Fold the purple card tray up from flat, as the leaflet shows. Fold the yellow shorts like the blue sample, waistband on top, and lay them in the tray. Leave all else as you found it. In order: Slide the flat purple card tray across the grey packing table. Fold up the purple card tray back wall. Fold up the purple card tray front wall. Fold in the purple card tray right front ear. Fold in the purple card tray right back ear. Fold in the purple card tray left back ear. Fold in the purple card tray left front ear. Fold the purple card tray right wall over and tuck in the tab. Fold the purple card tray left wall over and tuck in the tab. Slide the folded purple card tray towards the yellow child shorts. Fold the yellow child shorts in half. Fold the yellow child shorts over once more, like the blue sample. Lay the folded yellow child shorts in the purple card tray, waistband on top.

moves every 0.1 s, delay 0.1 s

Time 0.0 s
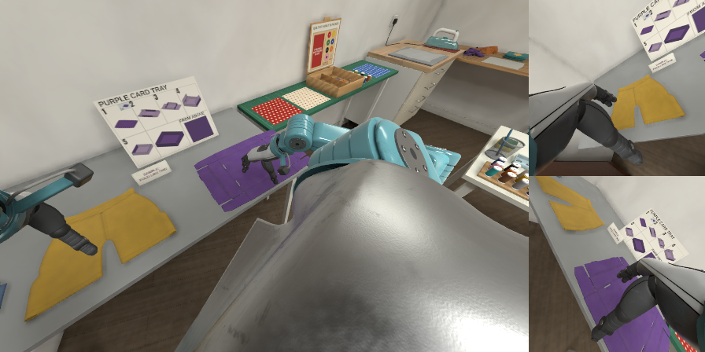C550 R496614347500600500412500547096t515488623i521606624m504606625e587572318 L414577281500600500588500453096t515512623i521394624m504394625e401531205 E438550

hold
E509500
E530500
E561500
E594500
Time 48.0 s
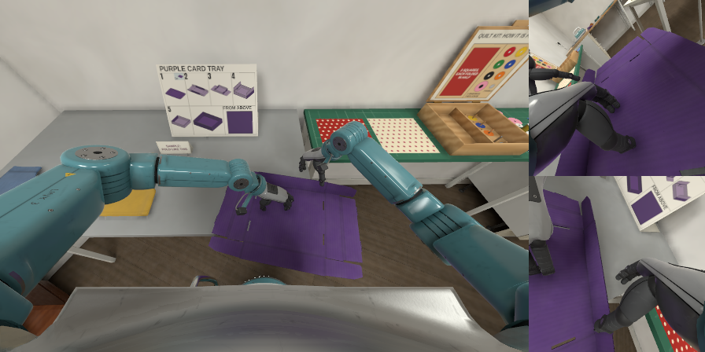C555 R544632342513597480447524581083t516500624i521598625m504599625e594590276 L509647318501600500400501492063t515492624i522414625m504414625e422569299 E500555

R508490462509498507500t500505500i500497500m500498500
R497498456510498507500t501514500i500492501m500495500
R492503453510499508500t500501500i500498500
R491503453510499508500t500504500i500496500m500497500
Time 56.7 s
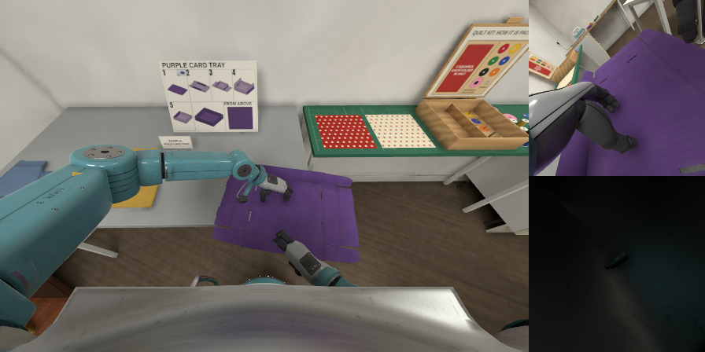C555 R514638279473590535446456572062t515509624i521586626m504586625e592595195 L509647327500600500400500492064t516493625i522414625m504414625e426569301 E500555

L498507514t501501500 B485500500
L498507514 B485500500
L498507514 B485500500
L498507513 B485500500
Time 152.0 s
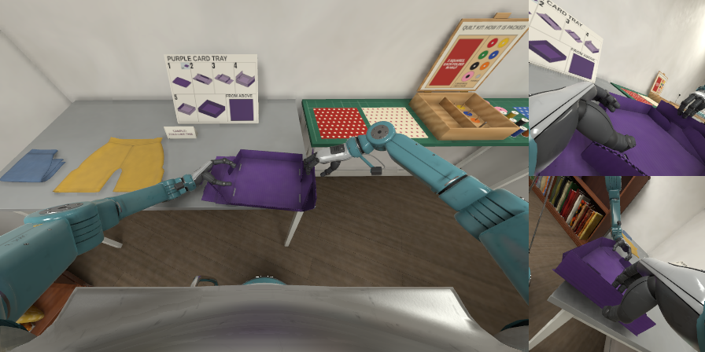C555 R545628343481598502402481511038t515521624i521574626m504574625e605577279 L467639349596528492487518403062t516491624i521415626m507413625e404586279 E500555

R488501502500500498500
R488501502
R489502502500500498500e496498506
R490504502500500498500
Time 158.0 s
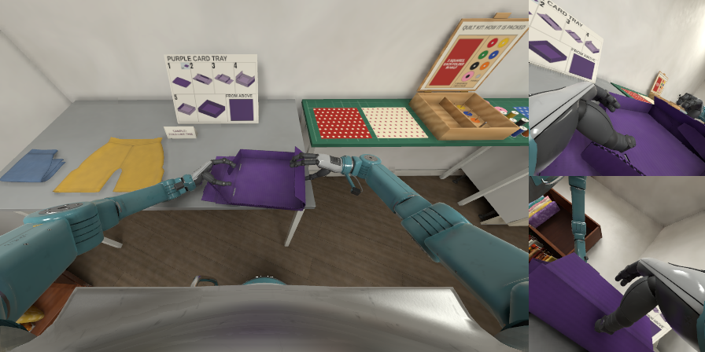C555 R532629345421560511440420506081t515496624i521594626m504593625e588591278 L467639349596528492487518403062t516491624i521415626m507413625e404586279 E500555

R504504498504506507500t500501500i500490500m500488500
R504504499505506507500t500501500i500490500m500488500
R504504499505506507500t500501500i500489500m500488500
R504504499504506506500t500500501i500489500m500495500
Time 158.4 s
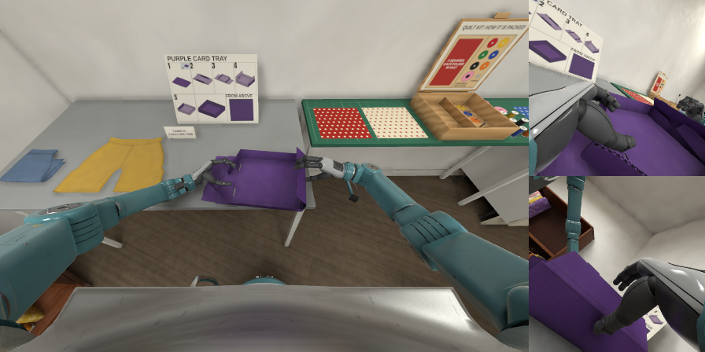C555 R534629345417553520447415505070t515495624i521582626m504579625e587594275 L467639349596528492487518403062t516491624i521415626m507413625e404586279 E500555

R503503500503504504500t500500501i500495500m500495500
R501504500501501502500t500504501m500499500
R501504500500500501500t500510501i500497499m500497499
R501504500m500498499
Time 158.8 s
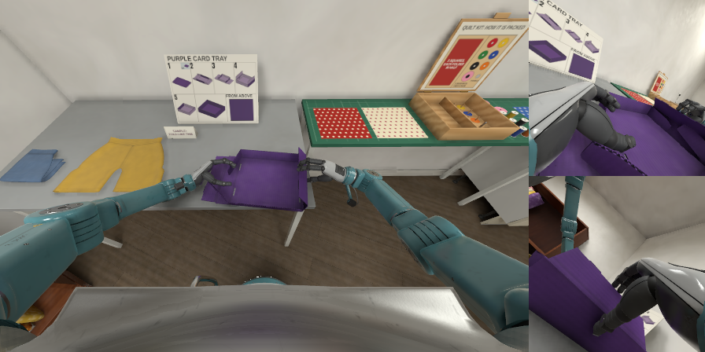C555 R535630344416548525452413505065t515495625i521576626m504575626e586596274 L467639349596528492487518403062t516491624i521415626m507413625e404586279 E500555

R501504501
R500504501t501506501
R500504500m500497499
R501504500t500504500i500498500
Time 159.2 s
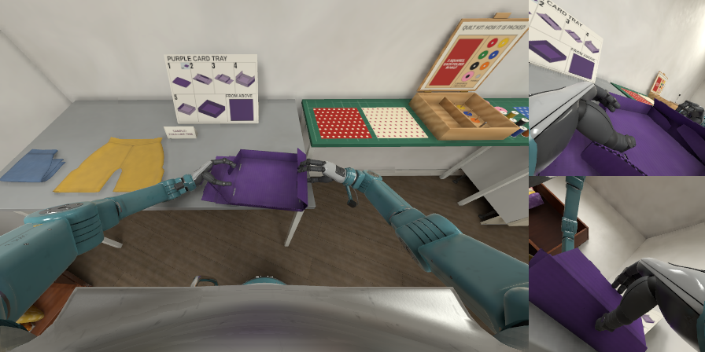C555 R536632344416548525452413505058t515500625i521574625m504573625e585595275 L467639349596528492487518403062t516491624i521415626m507413625e404586279 E500555

R501504500
R500504500i500496499
R499503501499499497500t501503500i500494499m500499500
R498503501498498494500t501505500i500492499m500498500
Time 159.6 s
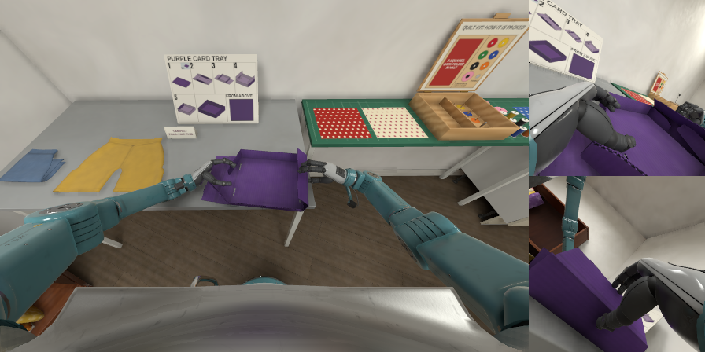C555 R536633344416549525451413505056t515502625i521575625m504571624e585595275 L467639349596528492487518403062t516491624i521415626m507413625e404586279 E500555

R497503501497497490500t501506500i500492499
R496502501496497487500t501508500i500491498m500497500
R495502501495497486500t501510500i499489498m500496500
R495503502495496485500t501512500
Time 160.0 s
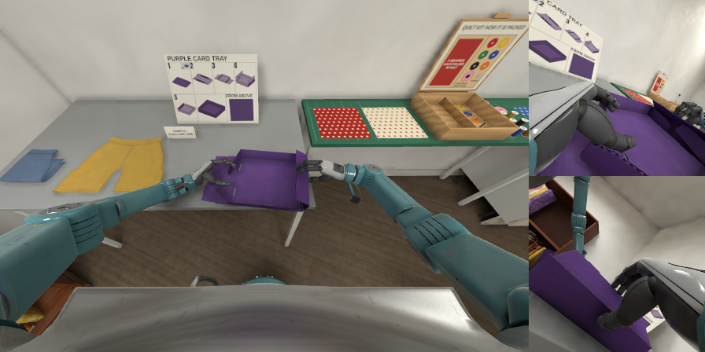C555 R536633345424562519438422507052t515504625i521573625m504569624e588594274 L467639349596528492487518403062t516491624i521415626m507413625e404586279 E500555

R495503502495496484500t501513500i500489498m501496500e513489505
R495502502495497484500i500493499m501495500
R496502502494497484500t500504499i500496500m500495500
R496503502494497484500t500503499i500495500m500495500
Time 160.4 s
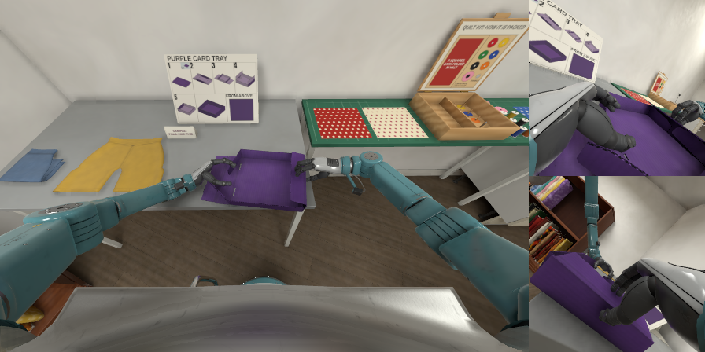C555 R534635345442581509420441509035t515514625i521563624m504565624e594589276 L467639349596528492487518403062t516491624i521415626m507413625e404586279 E500555

R496504502496498484500t500504499i500495500m500494500
R496504501498500483500t500504500i500495500m500494500
R496504501498500483500t500505500i500496500m500493500
R496505501498500484500i500497500
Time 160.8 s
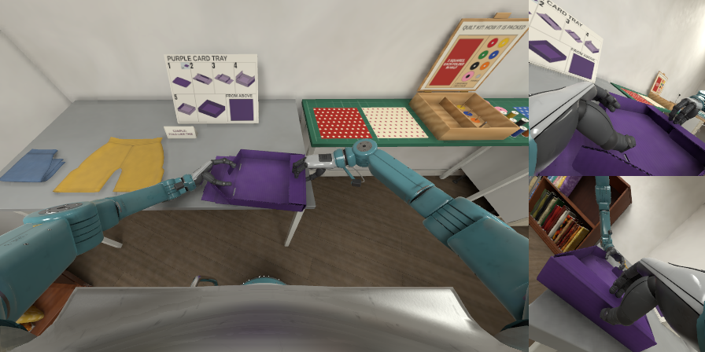C555 R533636345460591505409459510030t515515624i521559624m504562625e596585279 L467639349596528492487518403062t516491624i521415626m507413625e404586279 E500555

R497506501498500484500t500506500i500496500m500493499
R498508501498500484500t500505500i500497500
R499509501498500486500t500504500i500498500
R500511500498501487500t500503500i500499500m500495500
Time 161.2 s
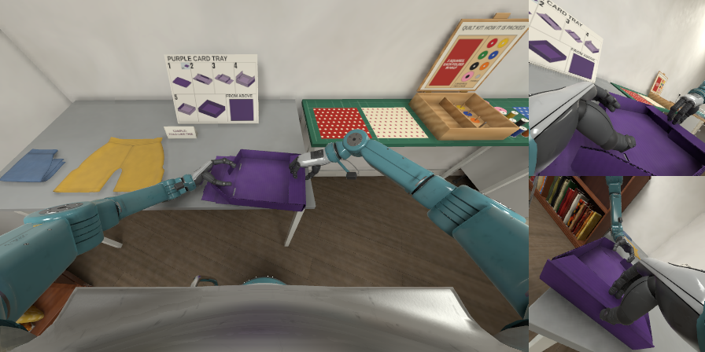C555 R532636345480598503403480510029t515514625i521556625m504560625e597581283 L467639349596528492487518403062t516491624i521415626m507413625e404586279 E500555

Ri500501500
R503511500499500496500t500503500m500496500
Rm500497500
Rt500503500
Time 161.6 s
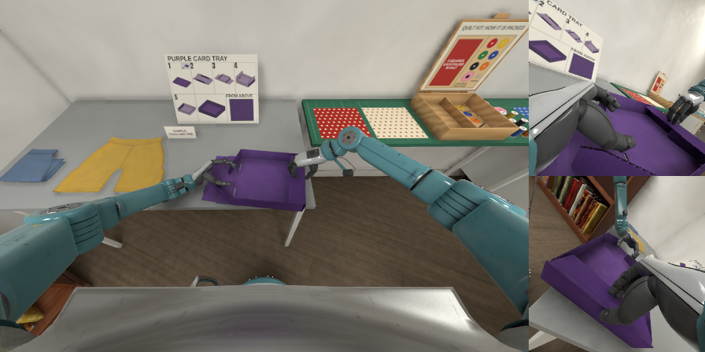C555 R531636346487599503401487511030t515513625i521557625m504559625e597579285 L467639349596528492487518403062t516491624i521415626m507412625e404586279 E500555

hold
R505510500499500502500e500501499
R506509500499500505500
R506508499499500507500t500503499
R506508499500500508500
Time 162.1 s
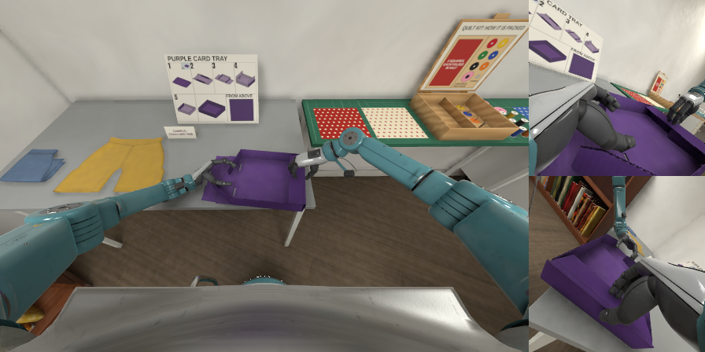C555 R532636345483599503402483510030t515513625i521557625m504559625e597579284 L467639349596528492487518403062t516491624i521415626m507413625e404587279 E500555

R506507500500500507500
R505506500500500505500t500501500
hold
Rt500501500i500499500m500494498
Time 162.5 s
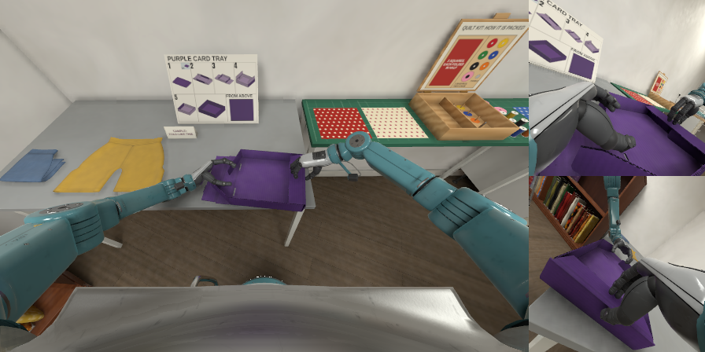C555 R533636345472596504405472510029t515515624i521557625m504561627e598582282 L467639349596528492487518403062t516491624i521415626m507413625e404586279 E500555

hold
hold
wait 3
R504505500499501503500
R506505500500501507500
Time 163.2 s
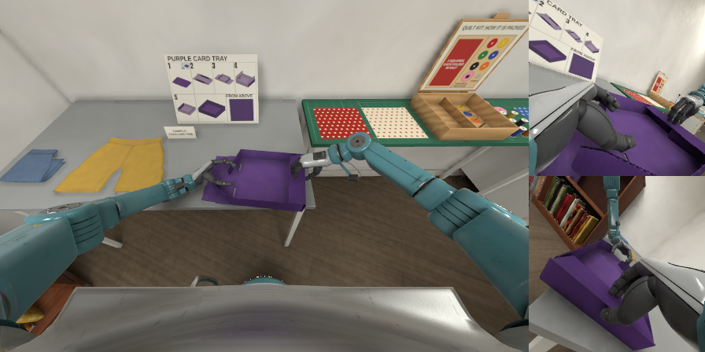C555 R533636345470595504405470510028t515515624i521556625m504561627e598582281 L467639349596528492487518403062t516491624i521415626m507413625e404586279 E500555

R507505500500500506500t500501500
R508504500500500503500
R508504500500500502500t500509500i500510500m500505498
R509505499499500502500t500506500i500519500m501514499
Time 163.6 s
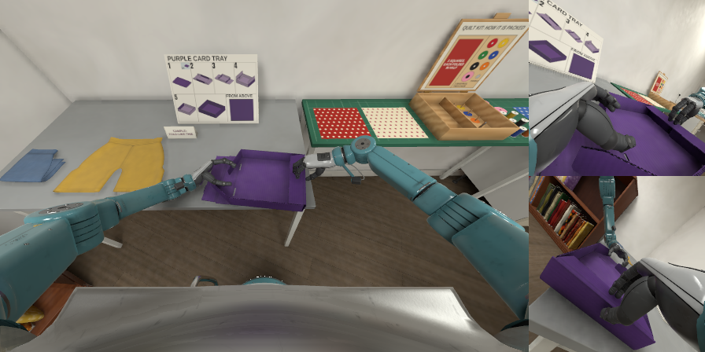C555 R535636345463593505408463510029t515517624i521559625m504563627e598584279 L467639349596528492487518403062t516491624i521415626m507413625e404586279 E500555

R509505499499500502500i500520500m501513498
R506504499500500502500i500512500m501509498
R503503500i500501500
Ri500496500
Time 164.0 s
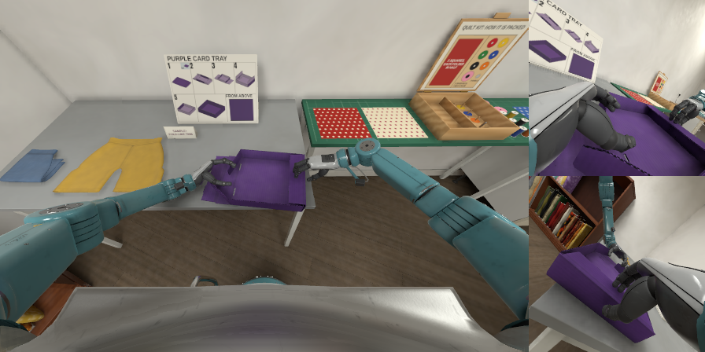C555 R537637344461592505409461510040t515522624i521577625m504577624e598584279 L467639349596528492487518403062t516491624i521415626m507413625e404586279 E500555

Ri500495500m500499500
Ri500495500m500497500
Ri500495500m500496501
Ri500494500m500496501
hold
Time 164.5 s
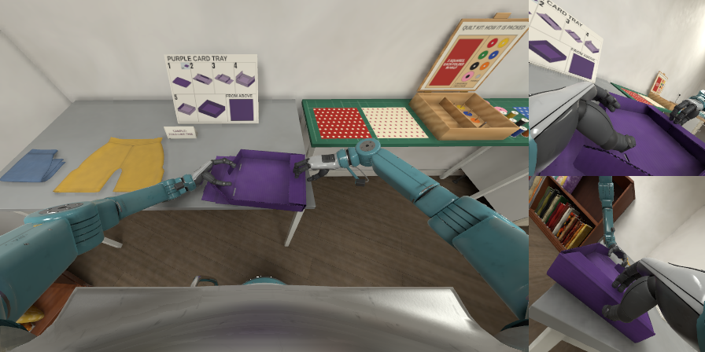C555 R537637345461592505409461510038t515522624i521575625m505575624e598584279 L467639349596528492487518403062t516491624i521415626m507413625e404586279 E500555

Ri500495500m499496501
hold
R500503501t500502500m500495500
R498505501500500498500t500504500i500496499m500498499
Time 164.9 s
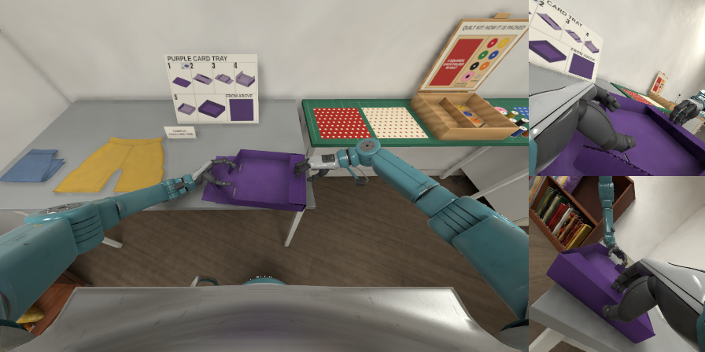C555 R537637344461592505409461509035t515522624i521571626m504573626e598584279 L467639349596528492487518403062t516491624i521415626m507413625e404586279 E500555

R496506501499500497500t500506499i500495499m500498499
R495508501499500496500
R495509501499500496500t500499500i500501500m500498500
R495510501500500496500i500503501
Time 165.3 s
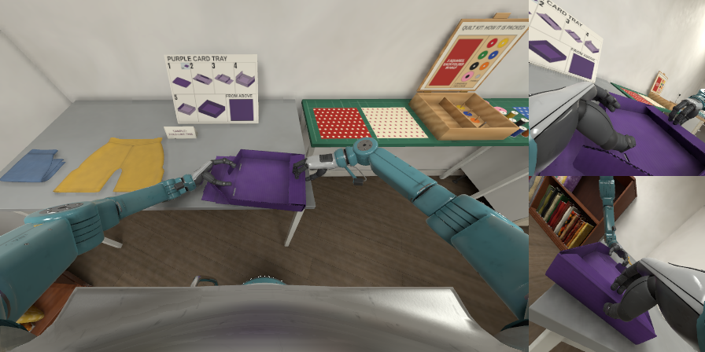C555 R535638345463593504408463510028t515527623i521568625m504571625e597584280 L467639349596528492487518403062t516491624i521415626m507413625e404586279 E500555

R496510500500500496500t500497501
R496509500499500496500t500498501
R497509500499500496500i500501500
R498508500499500496500m500499501
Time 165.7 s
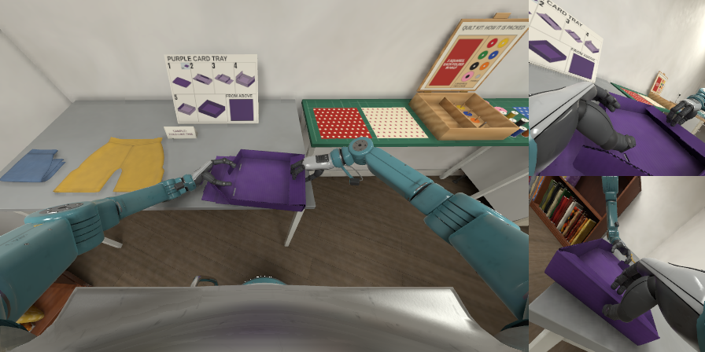C555 R534640345468595504406468510034t515522625i521571626m504571624e596584281 L467639349596528492487518403062t516491624i521415626m507413625e404586279 E500555

R498507500499500496500t500502500
R498506500499500496500i500499500m500499501
R498504500t500502500
Rt500503500m500498501
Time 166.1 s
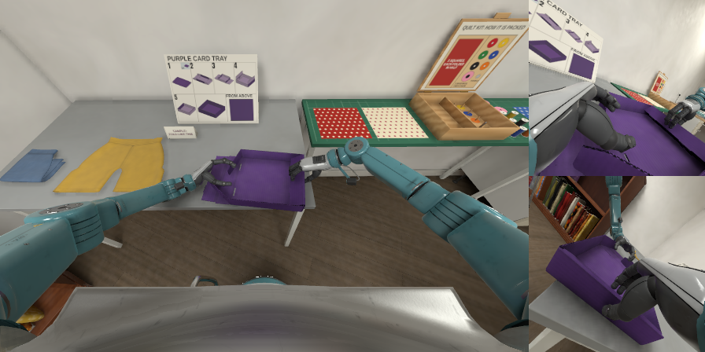C555 R533641345473596503404473510034t515521625i521571626m504571626e596583281 L467639349596528492487518403062t516491624i521415626m507413625e404586279 E500555

Rt500503499m500498500
Rt500504499i500499499
Rm500498499
R500504500499500497500t501510498i500494499m500495499
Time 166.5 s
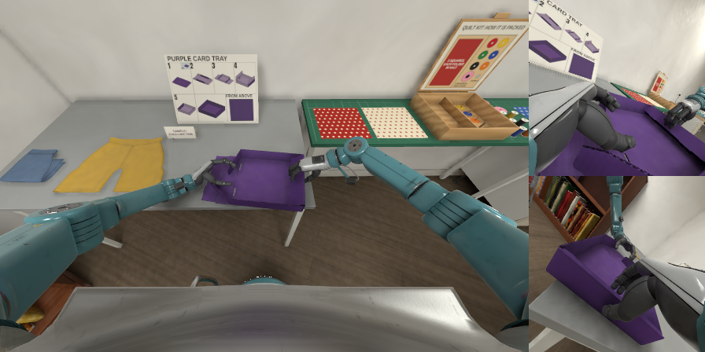C555 R533641345474596503404473510034t515522625i521571626m504571626e595583281 L467639349596528492487518403062t516491624i521415626m507413625e404586279 E500555

R501505500499500493500t501509499m500496499
R501505500499500490500
R501505500498500488500m500496499
R502505500498500488500
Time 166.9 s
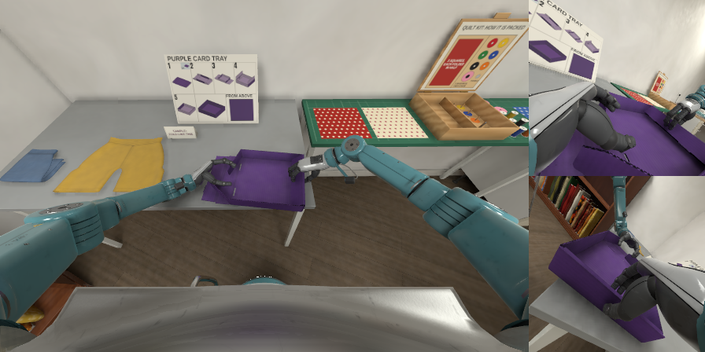C555 R534642345482598503402482511029t515525624i521569625m504570626e596582283 L467639349596528492487518403062t516491624i521415626m507413625e404586279 E500555

R502505500498500489500e499491509
R502504500498500490500e498491508
R502504500499500492500t500502499
R502504500499500494500
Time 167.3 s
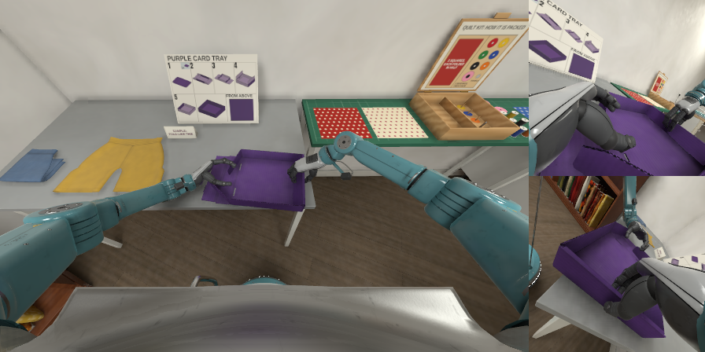C555 R535643345499600500401499511024t515529624i521567625m504568625e595577287 L467639349596528492487518403062t516491624i521415626m507413625e404586279 E500555

hold
hold
hold
Rt500501500m500499500
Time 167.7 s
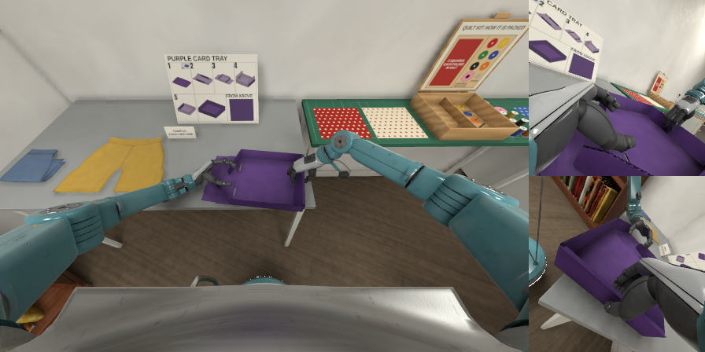C555 R535643345502600500401502511023t515529623i521567625m504568625e594577287 L467639349596528492487518403062t516491624i521415626m507413625e404586279 E500555

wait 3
R502502500500500502500
R502502500500500505500
R502502500500500507500
R502502500501500507500
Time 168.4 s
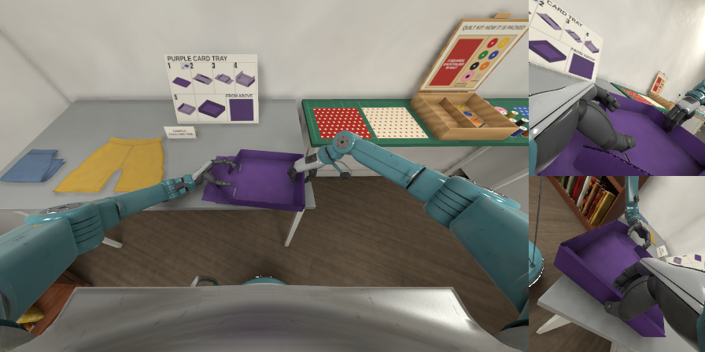C555 R535643345498600500401498511023t515529623i521567625m504568625e595578286 L467639349596528492487518403062t516491624i521415626m507413625e404586279 E500555

R503501500501500507500
R504501500501500507500t500502499
R504501500500500506500t500505499i500495499m500497499
R503501500500500505500m500496499
